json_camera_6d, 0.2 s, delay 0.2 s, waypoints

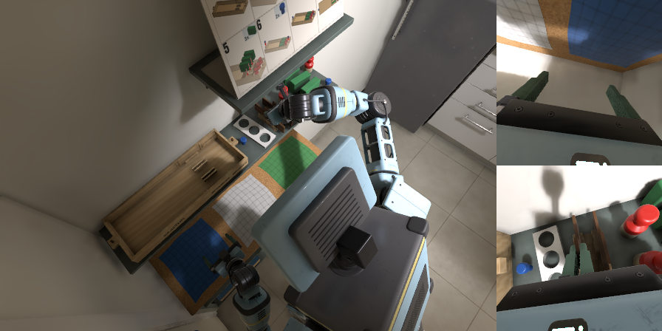R 77 -196 1045, -40 -8 91, 74 -62 27, 5. L -123 323 1098, -56 -26 79, -70 65 -28, 110. Base. Camera 1978, -4 -44 -90
{"right": {"position": [0.077, -0.196, 1.045], "rotation": [-0.542, -0.782, -0.308, 0.739, -0.618, 0.269], "gripper": 0.005}, "left": {"position": [-0.123, 0.323, 1.098], "rotation": [0.443, 0.712, 0.545, -0.702, 0.653, -0.283], "gripper": 0.110}, "base": [0.000, 0.000, 0.000]}

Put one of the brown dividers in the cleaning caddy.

{"right": {"position": [0.076, -0.206, 1.025], "rotation": [-0.545, -0.778, -0.312, 0.733, -0.623, 0.273], "gripper": 0.000}, "left": {"position": [-0.123, 0.323, 1.098], "rotation": [0.446, 0.715, 0.538, -0.709, 0.649, -0.274], "gripper": 0.110}, "base": [0.000, 0.000, 0.000]}
